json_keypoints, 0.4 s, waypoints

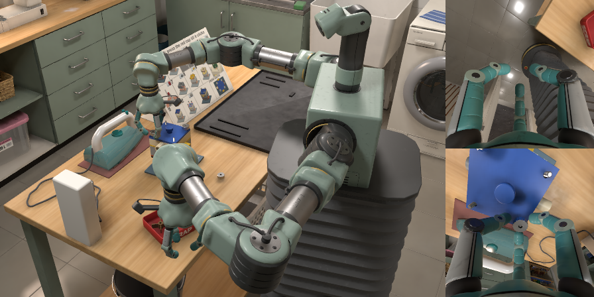R 637 -128 155, 0 0 -100, 25 97 0, 34, tips 0 -25 146, 22 14 146, -22 11 146. L 336 403 225, 0 0 -100, 71 -70 0, 37, tips 0 27 146, 23 -13 146, -23 -13 146. Base. Camera 14 1153 1060, 23 -79 -57, -96 -28 0
{"right": {"points": [636.9, -128.4, 275.4, 630.2, -153.9, 155.3, 643.9, -101.8, 155.5], "thumb": [0.0, -24.6, 146.2], "index": [21.5, 13.6, 146.1], "middle": [-22.2, 10.8, 146.5]}, "left": {"points": [336.0, 402.7, 344.8, 356.4, 382.7, 224.7, 315.4, 423.0, 224.8], "thumb": [0.0, 26.9, 146.2], "index": [23.0, -13.1, 146.3], "middle": [-23.3, -13.3, 146.5]}, "base": [0.0, 0.0, 0.000]}

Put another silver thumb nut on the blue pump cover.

{"right": {"points": [635.6, -128.2, 290.3, 628.9, -153.6, 170.2, 642.6, -101.5, 170.4], "thumb": [0.0, -24.6, 146.5], "index": [21.3, 12.6, 146.8], "middle": [-22.4, 12.1, 146.4]}, "left": {"points": [336.2, 402.5, 344.8, 356.5, 382.8, 224.7, 315.5, 423.0, 224.9], "thumb": [0.0, 26.3, 146.2], "index": [23.0, -13.2, 146.2], "middle": [-23.3, -12.7, 146.4]}, "base": [-0.1, -0.1, 0.000]}
